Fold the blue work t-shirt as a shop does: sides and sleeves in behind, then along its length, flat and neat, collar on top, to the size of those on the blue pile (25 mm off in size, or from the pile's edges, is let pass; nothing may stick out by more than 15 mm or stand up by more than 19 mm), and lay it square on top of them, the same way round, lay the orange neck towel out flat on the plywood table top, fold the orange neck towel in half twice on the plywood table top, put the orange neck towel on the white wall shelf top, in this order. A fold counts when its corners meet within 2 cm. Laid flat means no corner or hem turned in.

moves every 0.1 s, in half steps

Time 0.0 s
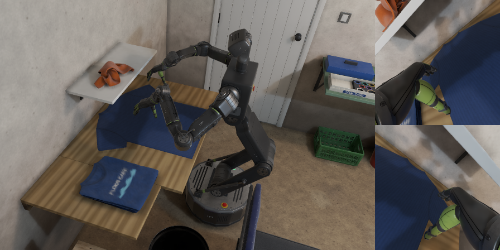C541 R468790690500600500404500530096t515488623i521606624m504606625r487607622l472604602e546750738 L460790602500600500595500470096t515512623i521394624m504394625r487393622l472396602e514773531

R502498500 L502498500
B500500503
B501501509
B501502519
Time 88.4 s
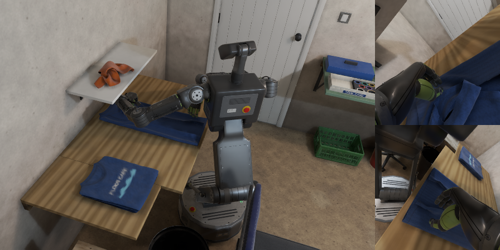C541 R537814642504599511467512406041t515519625i521575625m504575626r488575622l472577609e610772688 L433825672510592537477538411006t515464624i521443625m504443625r488442622l473440610e457771570

R502490502e497482506 L503510490496500502500
R502492502498500500500e495482506 L503506490
L501502494498500502500
L502500496
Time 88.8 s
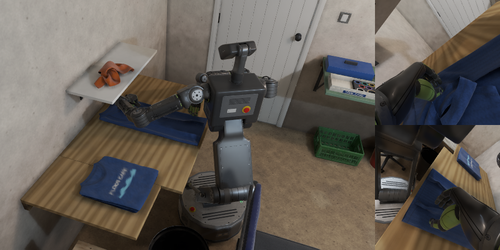C541 R537813643504599510467510406041t515519625i521575625m504575626r488575622l472577609e610769690 L433827670510593535476536410006t515464624i521443625m504443625r488442622l473440610e457771570

hold
hold
Lt500500501
hold
hold
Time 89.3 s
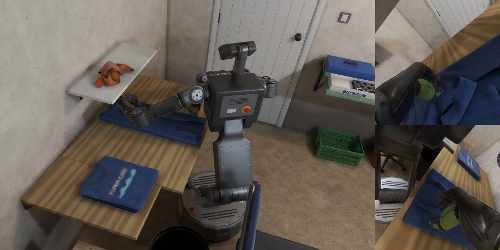C541 R537813643504599510467510406041t515519625i521575625m504575626r488575622l472577609e610769690 L433827670509593534476536410006t515463625i521443625m504443625r488442622l473440610e456771570

L504498486
L505498474t500501500
L505498470
L505496472
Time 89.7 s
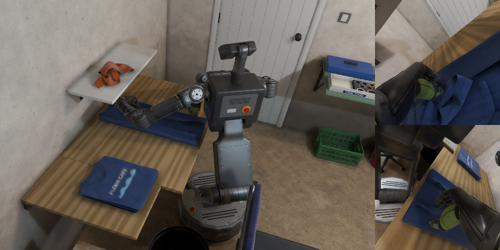C541 R537813643504599510467510406041t515519625i521575625m504575626r488575622l472577609e610769690 L434827665509593535476536410006t515463625i521443625m504442625r488442622l473440610e458771566

L503496472
R502498498 L501498472
L501498474
L501498474
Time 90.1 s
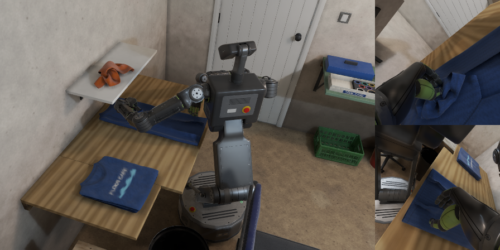C541 R537813642504599510467510406041t515519625i521575625m504575626r488575622l472577609e610769690 L433827660509593535476536410006t515464625i521443625m504442625r488442622l473440610e460772562

L501496474e510500483
L499496474e508498485
L497498474e507500487
L497498474e509504487
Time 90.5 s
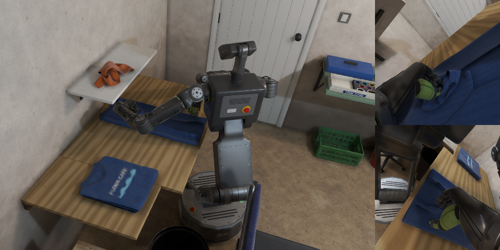C541 R537813642504599510467510406041t515519625i521575625m504575626r488575622l472577609e610769690 L433827654509593535476536410006t515464625i521443625m504442625r488442622l473440610e462772558

L497498474e509504487
L497498475e509504489
L495498475e507504491
L495498475e507502491
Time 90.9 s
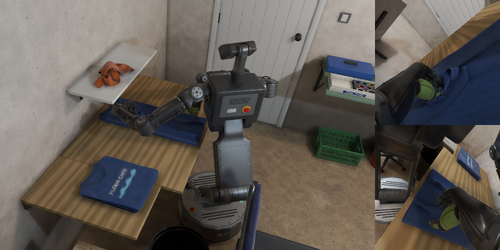C541 R537813642504599510467510406041t515519625i521575625m504575626r488575622l472577609e610769690 L431828649509593535476536410006t515464625i521443625m504442625r488442622l473440610e464773555

L493498475e507502491
L492498477e505502494
L490498477e505502494
L488498477e504502496
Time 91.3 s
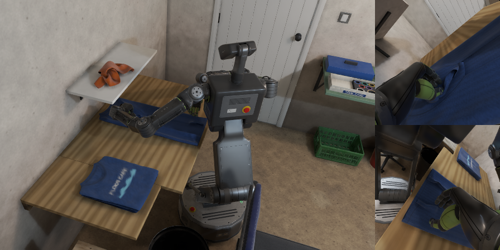C541 R537813642504599510467510406041t515519625i521575625m504575626r488575622l472577609e610769690 L429828644509593535476536410006t515464625i521443625m504442625r488442622l473440610e465773554

L488498477500500500500e502502498
L488498481t500500499e502502498
L493498487e500502500
hold
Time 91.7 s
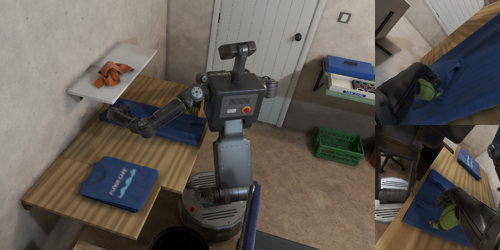C541 R537813642504599510467510406041t515519625i521575625m504575626r488575622l472577609e610769690 L426828641509593535476536410006t515463624i521443625m504442625r488442622l473440610e466774553

hold
Lm500501500r500504500l500504500
L502496498t500498500i500501500r500505500l500505500
L497490490t500503500i500497500m500497500r499499500l499500500
L492484481500498500500t500511501i500489501m500488500r499487500l500492500
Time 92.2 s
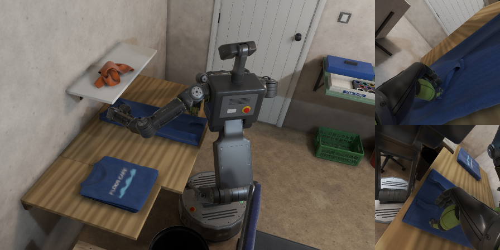C541 R537813642504599510467510406041t515519625i521575625m504575626r488575622l472577609e610769690 L426827640509593535476536410005t515463624i521443625m504443625r487445622l472444610e466773552

L491476475500494500500t500517501i500484501m500485500r500482500l500485500
L495472469500492500500t500514500i500487500m500487500r501488499l500487500e520510480
L507472469498486500500r501491500l500488499e536520470
L520472468498480500500r500495500e547520459
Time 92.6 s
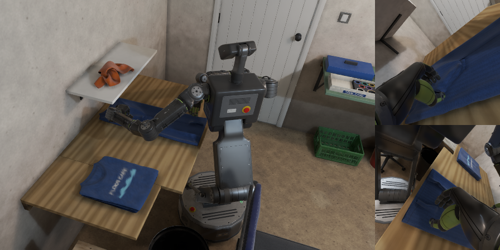C541 R537813642504599510467510406041t515519625i521575625m504575626r488575622l472577609e610769690 L425822634507593535482536408037t515479624i521427625m504427625r488429621l472428610e471775547

L530474467498478502500e553518454
L537478470498478502500e559520456
L541482472496478500500e558518462
L545484473492480499500e558516466
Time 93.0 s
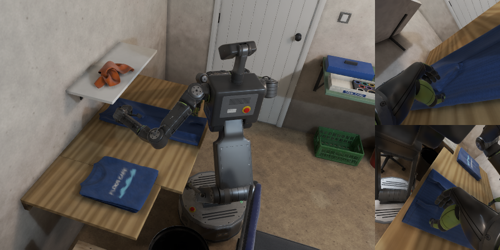C541 R537813642504599510467510406041t515519625i521575625m504575626r488575622l472577609e610769690 L432818627501594533498533406039t515480624i521426625m504426625r487425622l472424609e483779537

L551486473492482499500e562522471
L557488474492482499500e569528475
L561490475492482499500e572536486
L559492478492484499500e571540496
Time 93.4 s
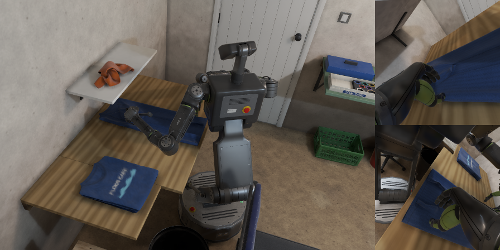C541 R537813642504599510467510406041t515519625i521575625m504575626r488575622l472577609e610769690 L443816620497596527512527405039t515480624i521426625m504426625r487425622l472423609e498784532

L548496483494488499500e558540504
L535498490496494500500e541532509
L519498496e521518506
hold
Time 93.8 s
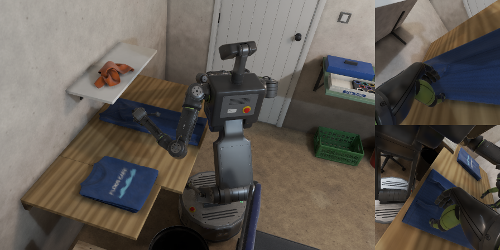C541 R537813642504599510467510406041t515519625i521575625m504575626r488575622l472577609e610769690 L451816617495597524517525405039t515480624i521426625m504426625r487425622l472423609e508791533

L502500502500500500500
hold
L502498500
L504496500498500500500
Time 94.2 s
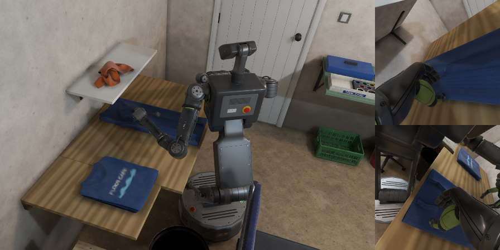C541 R537813642504599510467510406041t515519625i521575625m504575626r488575622l472577609e610769690 L451816617495597524517525405039t515480624i521426625m504426625r487425622l472423609e508791533

L522494502494500497500e504508504
L542490505488500497500e511516507
L558488506482500496500e511514507
L567488509480500496500e509514511
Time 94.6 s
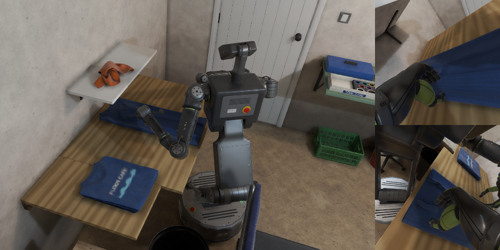C541 R537813642504599510467511406041t515519625i521575625m504575626r488575622l472577609e610769690 L458814618497599516518516403039t515480624i521426625m504426625r487425622l472423609e510793534

L563488509482500496500e503508506
L550490505484500496500e496498500
L528494501
L510496501
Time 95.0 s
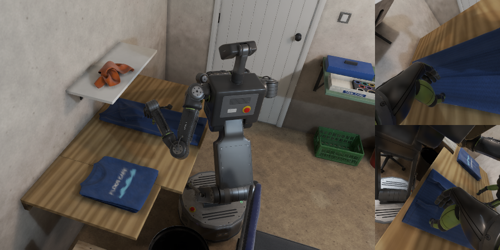C541 R537813642504599510467510406041t515519625i521575625m504575626r488575622l472577609e610769690 L469813618499600505518505402039t515480624i521426625m504426625r487425622l472423609e511794534

hold
L502498502500500500500
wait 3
L502498500
L502498502
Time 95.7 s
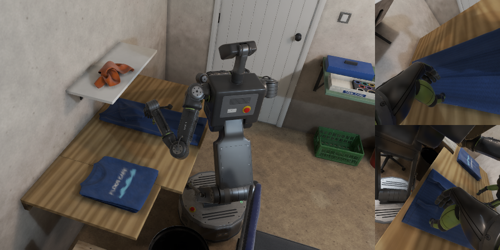C541 R537813642504599510467510406041t515519625i521575625m504575626r488575622l472577609e610769690 L469813618500600505518505402039t515480624i521426625m504426625r487425622l472423609e511794534

R502498502 L502498504 B500500501
L501498506500502500500 B500499503
R504498504500502500500 L501498508 B500499505
R504498504500504500500 L501498510500502500500 B500498506
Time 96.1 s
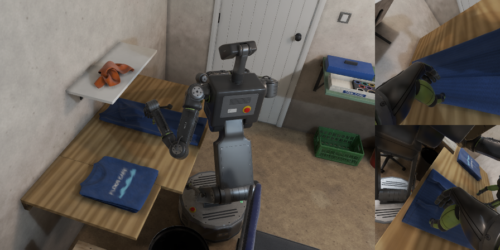C541 R537813642504599510467511406041t515519625i521575625m504575626r488575622l472577609e610769690 L469813619500600505518505402039t515480624i521426625m504426625r487425622l472423609e510794534

R503500506 L501498512500504500500 B500498508
R503500506500504502500 L498498514 B500498509
R503498506 L498498516500504500500 B499497511
R503498506500504500500 L498498520500506500500 B499497512
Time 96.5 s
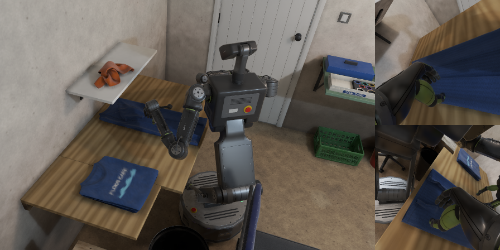C541 R537813642503599510467510406041t515519625i521575625m504575626r488575622l472577609e610769691 L469813618500600505518505402039t515480624i521426625m504426625r487425622l472423609e509794534

R503498508500506500500 L500498522500506500500 B500497513
R503498510500506500500 L499498524500506502500 B500496514
R503500510500506500500 L499498526500506500500 B500495516
R505500511500508500500 L499498528500506500500 B499495518
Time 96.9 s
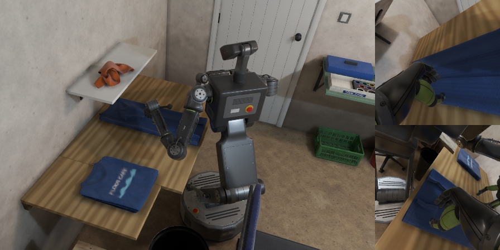C541 R537813643503599510467510406041t515519625i521575625m504575626r488575622l472577609e609769693 L469813619500600505518505402039t515480624i521426625m504426625r487425622l472423609e508795533

R507498511500508500500 L499498528500508500500 B499496519
R505498511500508500500 L499498528500508500500 B500495519
R503498510500508500500 L499498532500508500500 B500495520
R504500515500508500500 L498498534500508500500 B499495521
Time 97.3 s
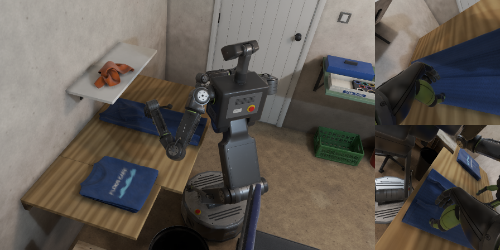C541 R537813642504599510467510406041t515519625i521575625m504575626r488575622l472577609e607769696 L469813619500600505518504402039t515480624i521426625m504426625r487425622l472423609e506795533

R506500515500508500500 L498498534502508502500 B499494522
R507498513500510500500 L498498534502508502500 B500494523
R507498513500510500500 L498496538500510500500 B500494523
R504498515500510500500 L496498538500510500500 B499494523
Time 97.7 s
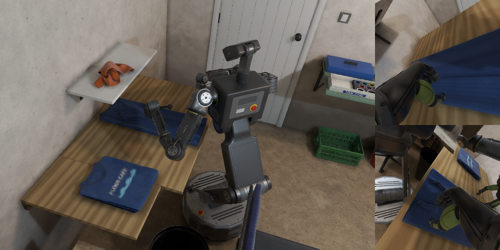C541 R537813643504599510466510406041t515519625i521575625m504575626r488575622l472577609e606769699 L469813619500600505518505402039t515480624i521426625m504426625r487425622l472423609e505794532

R504498515500510500500 L498500538500510500500 B499494524
R507498513502510500500 L498498536500510500500 B500494525
R507498513502510500500 L498496536500510500500 B500493525
R506500515500508500500 L498498538502510500500 B499493524
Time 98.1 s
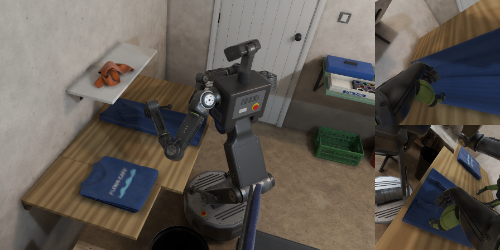C541 R537813643504599510466511406041t515519625i521575625m504575626r488575622l472577609e604768702 L469813619500600504518504402039t515480624i521426625m504426625r487425622l472423609e504793531

R506498515500510502500 L500498540502510500500 B499494524
R507498513500510502500 L498496538500510500500 B500494525
R505498513500510500500 L496498536500510500500 B500494525
R504498515500510500500 L498498538502510500500 B499494524
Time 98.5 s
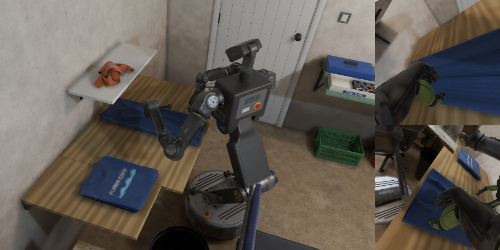C541 R537813643503599510466511406041t515519625i521575625m504575626r488575622l472577609e602769706 L469813619500600504518504402039t515480624i521426625m504426625r487425622l472423609e503791530

R504498515500510500500 L500498536502508500500 B499494523
R507498513500508500500 L498498534500508500500 B499494523
R507498513500508500500 L498496534500510502500 B500494523
R505498513500508500500 L498496534500508502500 B500494522
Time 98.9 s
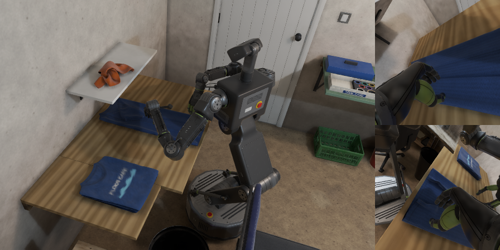C541 R537813643503599510467511406041t515519625i521575625m504575626r488575622l472577609e600769709 L469813619499600504518504402039t515480624i521426625m504426625r487425622l472423609e503789529

R505500513500508500500 L499498532502508500500 B500494521
R505500511500508500500 L499498530502508500500 B499495520
R507498509500508500500 L499498528500508500500 B499495519
R505496509500508500500 L499498526500508500500 B499495518
